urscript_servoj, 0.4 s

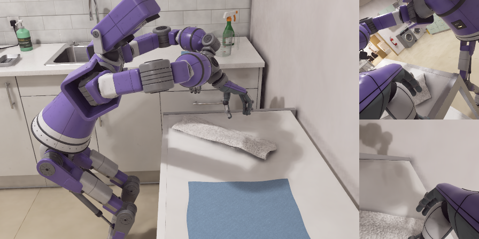R joints 150 41 -116 107 67 -60 48, 596 -148 104, 12 -26 -96, 93 36 2, 51, tips 15 14 124, 21 80 125, 4 80 125, -13 81 122. L joints 131 49 -95 94 -40 79 102, 455 121 104, -6 -13 -99, 48 87 -15, 52, tips 15 -14 124, 21 -80 125, 4 -81 125, -12 -80 122. Torso joints 339. Camera 376 -1399 712, 0 89 -45, 100 -2 -3
servoj([2.6146, 0.7160, -2.0298, 1.8677, 1.1689, -1.0440, 0.8427]) # right
rq_move(119) # right
set_thumb([0.015, 0.014, 0.124]) # right
set_index([0.021, 0.080, 0.125]) # right
set_middle([0.004, 0.080, 0.125]) # right
set_ring([-0.013, 0.081, 0.122]) # right
servoj([2.2823, 0.8623, -1.6525, 1.6413, -0.7058, 1.3855, 1.7771]) # left
rq_move(118) # left
set_thumb([0.015, -0.014, 0.124]) # left
set_index([0.021, -0.080, 0.125]) # left
set_middle([0.004, -0.081, 0.125]) # left
set_ring([-0.012, -0.080, 0.122]) # left
set_torso([0.339])

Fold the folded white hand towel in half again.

servoj([2.4899, 0.7364, -2.0043, 1.4589, 1.5248, -0.7597, -0.0239]) # right
rq_move(118) # right
servoj([2.2754, 0.6912, -1.6630, 1.6888, -0.7483, 1.3367, 1.8063]) # left
rq_move(117) # left
